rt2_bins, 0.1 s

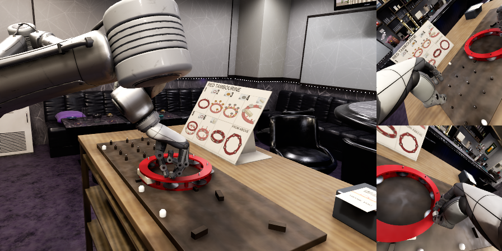R 570 -140 68, 0 0 -100, 94 -35 0, 5, tips 16 36 134, 27 60 136, 7 54 135, -11 45 62. L 560 276 193, 0 0 -100, -94 35 0, 36, tips 14 -25 134, 26 -77 136, 7 -76 135, -11 -43 71. Camera 283 -794 376, 44 87 -24, 89 -45 3

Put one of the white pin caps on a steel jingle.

0 128 128 128 128 128 128 255 128 128 128 128 128 128 128 128 128 128 128 128 128 128 128 128 128 128 166 128 128 128 128 128 128 128 128 128 128 128 128
